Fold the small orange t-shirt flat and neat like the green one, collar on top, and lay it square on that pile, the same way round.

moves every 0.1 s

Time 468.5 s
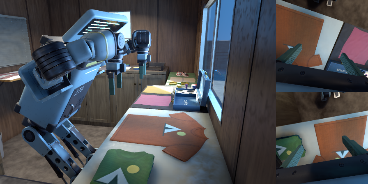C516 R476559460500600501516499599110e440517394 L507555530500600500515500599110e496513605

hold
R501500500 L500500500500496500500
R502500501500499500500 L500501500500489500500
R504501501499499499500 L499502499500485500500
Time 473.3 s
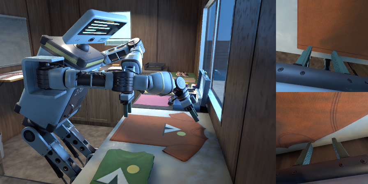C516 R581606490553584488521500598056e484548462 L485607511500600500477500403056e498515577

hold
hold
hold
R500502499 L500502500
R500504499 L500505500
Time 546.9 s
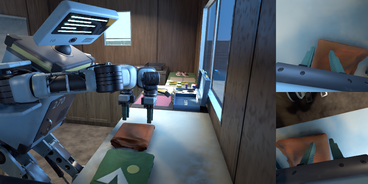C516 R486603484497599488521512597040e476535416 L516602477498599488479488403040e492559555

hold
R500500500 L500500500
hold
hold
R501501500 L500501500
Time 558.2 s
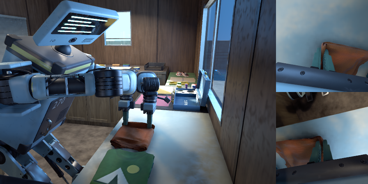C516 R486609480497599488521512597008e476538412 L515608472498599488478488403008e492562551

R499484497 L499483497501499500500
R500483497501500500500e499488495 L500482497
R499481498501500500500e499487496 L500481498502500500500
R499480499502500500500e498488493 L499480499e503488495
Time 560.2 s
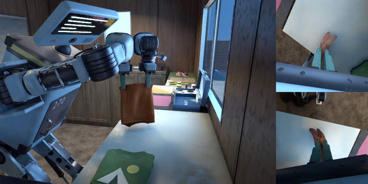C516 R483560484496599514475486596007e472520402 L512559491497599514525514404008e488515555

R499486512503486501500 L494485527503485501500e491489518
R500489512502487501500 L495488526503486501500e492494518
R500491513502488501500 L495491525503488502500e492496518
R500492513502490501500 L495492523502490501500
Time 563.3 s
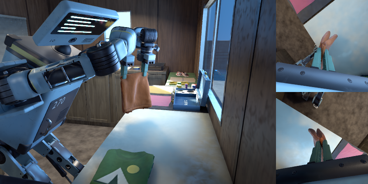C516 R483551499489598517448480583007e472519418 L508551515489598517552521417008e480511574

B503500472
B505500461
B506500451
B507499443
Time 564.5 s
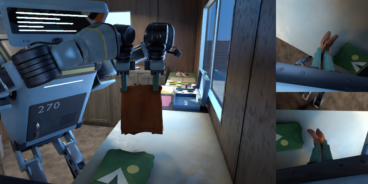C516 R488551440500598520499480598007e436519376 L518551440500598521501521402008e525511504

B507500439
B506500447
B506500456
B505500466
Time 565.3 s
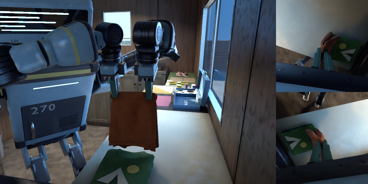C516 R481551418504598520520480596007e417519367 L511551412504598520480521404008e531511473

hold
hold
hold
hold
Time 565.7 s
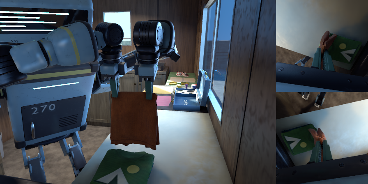C516 R481551418504598520520480596007e417519367 L511551412504598520480521404008e531511473

hold
hold
hold
hold
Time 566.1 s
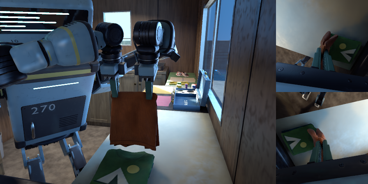C516 R481551418504598520520480596007e417519367 L511551412504598520480521404008e531511473

hold
hold
hold
hold
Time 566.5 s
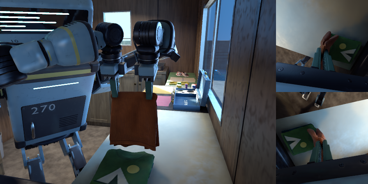C516 R481551418504598520520480596007e417519367 L511551412504598520480521404008e531511473

hold
hold
hold
hold
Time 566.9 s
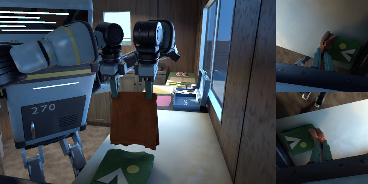C516 R481551418504598520520480596007e417519367 L511551412504598520480521404008e531511473

hold
hold
hold
hold
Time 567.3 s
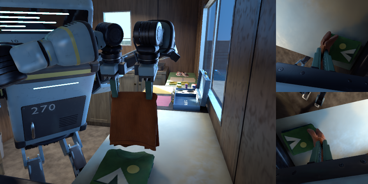C516 R481551418504598520520480596007e417519367 L511551412504598520480521404008e531511473

hold
hold
hold
hold
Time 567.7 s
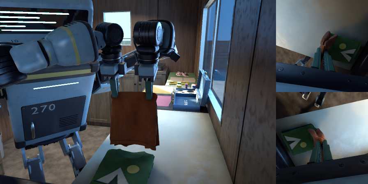C516 R481551418504598520520480596007e417519367 L511551412504598520480521404008e531511473

hold
hold
hold
R500500502502501500500 L500500501502501500500
R499500503505501499500 L500501503504501499500
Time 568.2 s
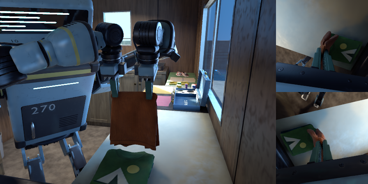C516 R481551418505597522521478595007e417519367 L511551412505597522479523405008e531511473

R499501505508501498500 L499503505507501498500e496495494
R499503507510500498500 L499505507510501498500e493490492
R500505509511500498500 L500507509511500498500e493491491
R500507510511500498500 L500510510511500498500e494493492
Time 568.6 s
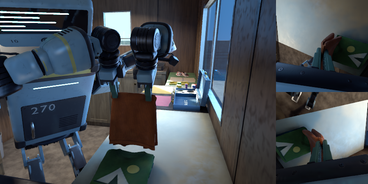C516 R481553422508593536520463591007e416525363 L511553416508593536480537409007e529508470

R500509510510500498500 L500512509510500498500e494494491
R499511509509500498500 L499514508509500498500e496498492
R500513505508500498500 L500514506507500498500
R500514503506500499500 L500514503506500499500
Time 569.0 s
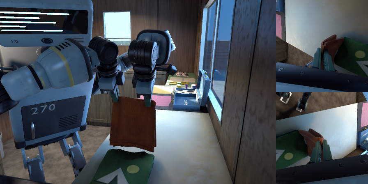C516 R481558425510587548519451585007e415533359 L511559419510587547481549415007e527507467

R500513500 L500513500
R500510498 L500511498
R500505498
R499502499
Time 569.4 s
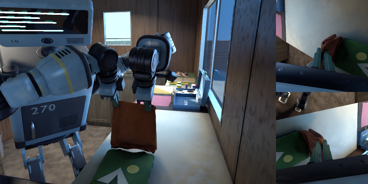C516 R481562424510587549519450585007e414537358 L511563418510587549481550415007e528509465

L500500500
hold
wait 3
R500501503502500499500 L500502503502501499500
R501504505504500499500 L500504505504501499500e497496497
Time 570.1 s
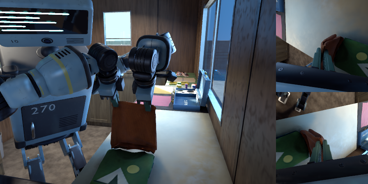C516 R481562425511586550518449584007e414537358 L511563419511586550481551416007e528509465

R501507504504500499500 L500507504504500499500e496494497
R500509502 L501509502e497496497
R500509500501500500500 L500509500501500500500e498500496
R500509497 L500509497
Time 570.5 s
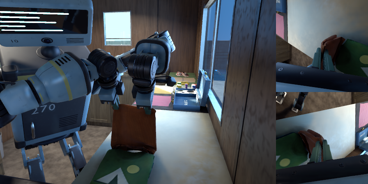C516 R481565426512584553518446582007e413541357 L511567420512584553482554418007e526508463

R499508493 L499507493
R498505490498500500500 L498505490499500500500
R497503486497500500500 L497503487498500500500
R496502484498500501500 L497503484497500500500
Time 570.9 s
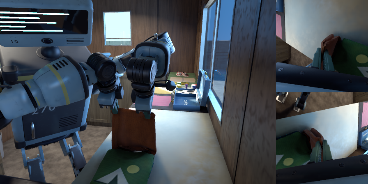C516 R480568421512585551518448583007e411542355 L510570416511585552482553417007e526509460

R496503482498500501500 L496504482497500501500
R496505481498500500500 L495504481
R496506480498500500500 L495505480499500500500
R496507481 L496507481
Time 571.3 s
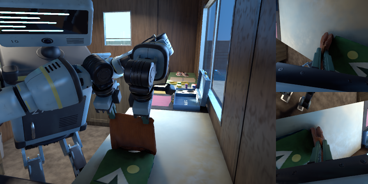C516 R478570413511587549518450585007e407543352 L508571407510586549482550416007e523511453

R497504489 L498505489
hold
R500500501 L500500500
hold
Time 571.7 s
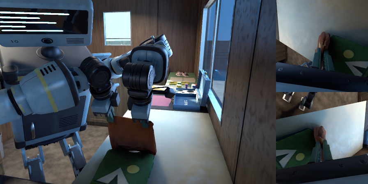C516 R478571410511587548518450585007e406544351 L507573404511587549482550415007e522512451

hold
hold
R500500497 L500500497
R499500493 L499500494
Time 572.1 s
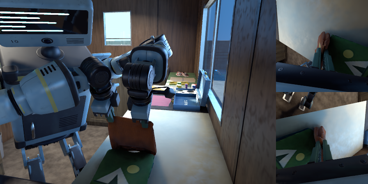C516 R478572410511587548518450585007e406544351 L507573404511587549482550415007e521512450

R498500490 L498500491
R497501488 L497500489
R497502487 L497501487
R497502487 L497501487
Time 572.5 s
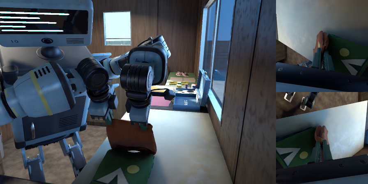C516 R477572406511587549518450585007e403544349 L506573400510587549482550415007e519513446

R497503485 L497502486
R497504484 L497504485
R497505483 L497505484
R497506483e491501495 L497506483
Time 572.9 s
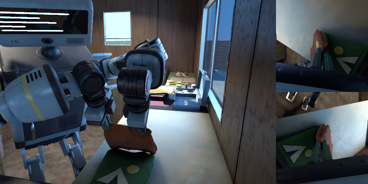C516 R475574398511587549518450585007e400546347 L505575393510587549482550415007e515515440

R496508483e491502495 L496508484
R496510484e491504495 L496509484
R497512484 L497510484
R497511484 L497511484
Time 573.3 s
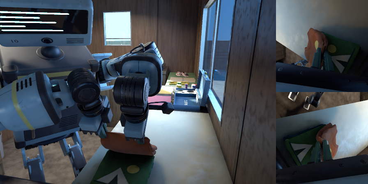C516 R473578391511587549518450585007e396547345 L503578385510587549482550415007e510519434

R497512484 L497512485
R497513484 L497512486
R497514486 L497512486
R497514486 L497513486500501499500
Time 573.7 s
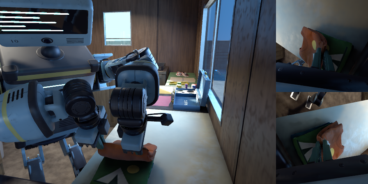C516 R472584384511587549518450585007e393551343 L502584379510587549482550415008e505525428

R497514486 L497513487
R497513487 L497513488
R498512489 L498513489
R498512490 L498512490
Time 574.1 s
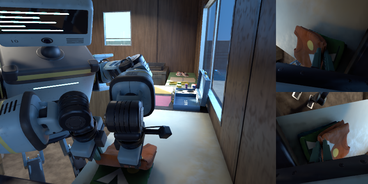C516 R471589378511587549518450585007e390554342 L501590373511586549481550416008e499530422

R498512490 L498511490
R498512490 L498510491
R498510492 L498510492
R498509493 L498509493
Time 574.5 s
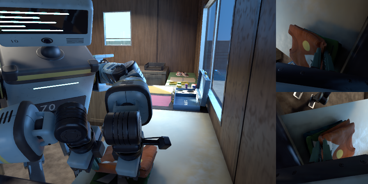C516 R470594374511587549518450585007e388556342 L500594369511586549481550416008e493536419

R499508494 L498508494
R499507495 L499506495
R499504497
hold
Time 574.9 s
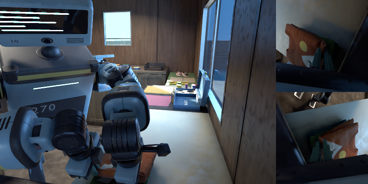C516 R469597372511587549518450585007e388557342 L499597367511586549481550416008e489539417

hold
L500500500
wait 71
R499502499 L499502500
R499504499 L499504501
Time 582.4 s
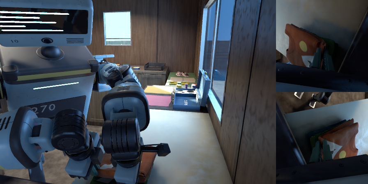C516 R469597372511587548518450585007e387558342 L499597367511586549481550416008e489539417

R499504499 L499504501
R499503500 L499503501
R499502500
hold
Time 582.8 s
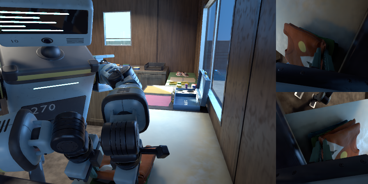C516 R469599372511587549518450585007e387558342 L499599368511586549481550416008e490539417

L500500500
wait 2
R500500500499500500511 L500500500499500500511
R500500499498500500521 L500500499498500501521
R500500498498500501500 L500500498498500501500
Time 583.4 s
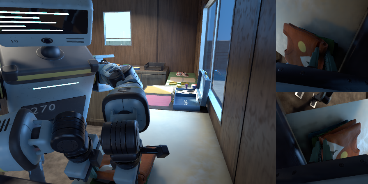C516 R469599372511587548518451585007e387558342 L499599368511587548481549415017e491539418

R499500498498500501523 L500500498497500500506
R499497496496500501500 L499498496496500501500
R499494494494500501500 L499495494494500502500
R498491493492500501500 L498492492492500502500
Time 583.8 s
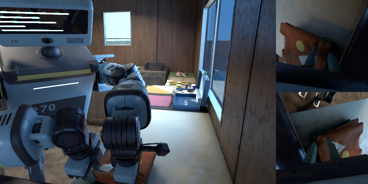C516 R468598370509590542519457588030e387556342 L498598366509590542480543412030e494536419

R498489492491500502500 L499488492491500502500
R499485493490500502500 L498485493490500502500
R499482495489500503506 L499482495489499502506
R499477499488500503500 L500477499488500503500
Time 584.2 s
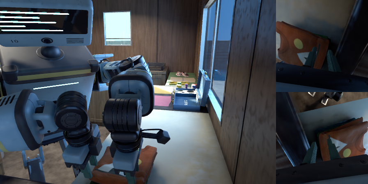C516 R468591367506596528521471594036e389548342 L498591363506596528480529406031e501529424

R500474502487500503504 L501474503488500503509e525473526
R502473507488500503500e511470506 L502472507488500503500
R502474509489500502500e511472507 L502474509489500503500
R501484507 L501484506494500502500
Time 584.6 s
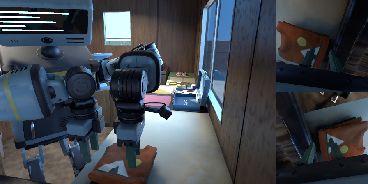C516 R468580369502599510521490597040e394536344 L498579365503599510479510403040e511518435

R500496502498500501500
L499501499500500500500
hold
hold
